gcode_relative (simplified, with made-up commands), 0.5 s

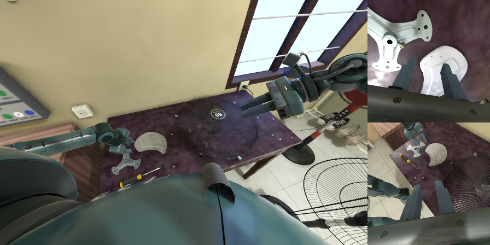R 420 -114 1132, 0 77 -64, 100 0 0, 24. L 383 361 816, 29 -5 -96, 95 8 29, 44. Base. Head 11 49. Camera 106 16 1395, 65 13 -75, 20 -98 0

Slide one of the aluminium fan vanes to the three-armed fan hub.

T2 G91 G1 X33.6 Y-7.9 Z2.2 A-5.5 B9.3 C37.3 S43.7
